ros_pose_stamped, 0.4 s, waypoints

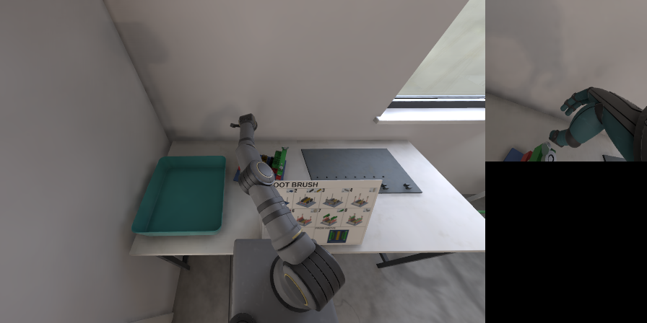R 733 112 150, 16 3 -99, 91 -40 13, 37, tips 13 14 104, 20 64 105, 6 64 105. Base. Head 0 50. Camera 18 159 748, 64 0 -77, 0 -100 0
pose: {position: {x: 0.7327, y: 0.1124, z: 0.1496}, orientation: {x: 0.834, y: 0.546, z: 0.074, w: 0.030}}
gripper: {position: 0.0375}
thumb: {thumb_x: 0.0129, thumb_y: 0.0140, thumb_z: 0.1042}
index: {index_x: 0.0196, index_y: 0.0638, index_z: 0.1053}
middle: {middle_x: 0.0059, middle_y: 0.0643, middle_z: 0.1051}
base: {forward: 0.0000, left: 0.0000, turn_left: 0.000}
head: {pan: 0.000, tilt: 0.871}

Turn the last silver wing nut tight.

pose: {position: {x: 0.7194, y: 0.0960, z: 0.1497}, orientation: {x: 0.835, y: 0.545, z: 0.070, w: 0.028}}
gripper: {position: 0.0383}
thumb: {thumb_x: 0.0127, thumb_y: 0.0139, thumb_z: 0.1042}
index: {index_x: 0.0195, index_y: 0.0637, index_z: 0.1053}
middle: {middle_x: 0.0058, middle_y: 0.0648, middle_z: 0.1050}
base: {forward: 0.0001, left: 0.0001, turn_left: 0.000}
head: {pan: -0.008, tilt: 0.867}
